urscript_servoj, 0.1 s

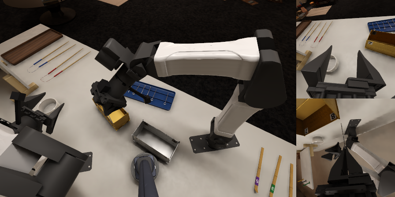R joints 64 5 100 36 56 -31, 171 103 963, -27 72 -64, -95 -32 4, 2. L joints -60 -44 156 52 26 83, 264 312 950, 84 -34 -43, -51 -78 -37, 75. Camera -75 -1 1394, 55 -8 -83, -15 -99 0
servoj([1.1208, 0.0857, 1.7427, 0.6253, 0.9844, -0.5423]) # right
rq_move(247) # right
servoj([-1.0553, -0.7627, 2.7247, 0.9129, 0.4612, 1.4448]) # left
rq_move(0) # left

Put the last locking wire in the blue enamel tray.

servoj([1.1048, 0.0890, 1.7133, 0.6692, 0.9930, -0.4297]) # right
rq_move(255) # right
